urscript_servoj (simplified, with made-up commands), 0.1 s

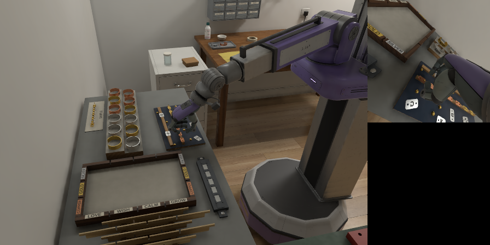R joints -20 81 109 -13 -45 22, 707 224 39, 0 0 -100, 100 7 0, 5, tips 17 31 103, 18 66 104, 6 36 86, -9 31 78, -18 32 70. Torso joints 683. Base. Camera 824 1043 652, -12 -82 -56, -99 15 -1
servoj([-0.3504, 1.4109, 0.109, -0.2302, -0.7930, 0.3873])
rq_move(241)
set_thumb([0.017, 0.031, 0.103])
set_index([0.018, 0.066, 0.104])
set_middle([0.006, 0.036, 0.086])
set_ring([-0.009, 0.031, 0.078])
set_little([-0.018, 0.032, 0.070])
set_torso([0.683])
set_base([0.000, 0.000, 0.0000])

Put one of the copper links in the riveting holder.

servoj([-0.3522, 1.3846, 0.112, -0.2457, -0.7720, 0.4096])
rq_move(235)
set_thumb([0.017, 0.029, 0.105])
set_index([0.018, 0.067, 0.105])
set_middle([0.006, 0.036, 0.087])
set_ring([-0.009, 0.031, 0.077])
set_little([-0.018, 0.032, 0.071])
set_base([0.000, 0.000, -0.0001])
